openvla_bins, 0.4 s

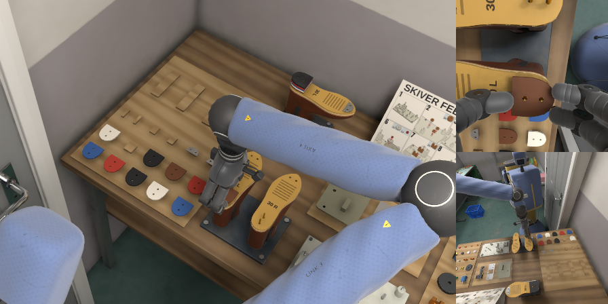R -7 104 1441, -8 58 81, -54 66 -53, 41, tips 0 -33 159, 15 31 160, -15 31 160. Base. Camera 1384, 8 -59 -81

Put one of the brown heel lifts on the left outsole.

127 132 134 128 128 128 44 128 128 128 128 128 128 128 128 128 128 128 128
